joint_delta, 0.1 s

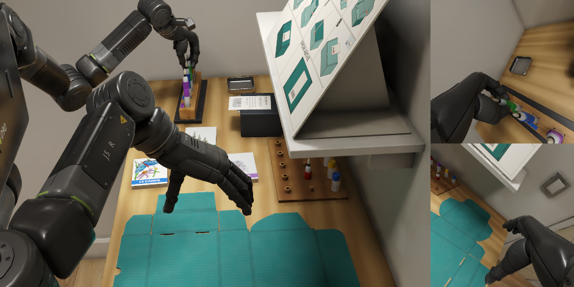R joints 90 60 -78 133 61 -87 72, 407 -199 262, 0 0 -100, 100 0 0, 96, tips 15 -12 123, 21 106 124, 4 106 125, -13 107 122, -28 104 102. L joints 15 38 28 94 14 -89 22, 411 616 127, -1 0 -100, -65 -76 0, 9, tips 16 -35 124, 24 -58 125, 6 -59 125, -9 -40 59, -21 -40 54. Torso joints 313. Base. Camera 384 -882 807, 5 84 -54, 99 -9 -5

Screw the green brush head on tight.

L460546543457711564255491t501485495i498508497m500506497r500499498l500499498 B500500500
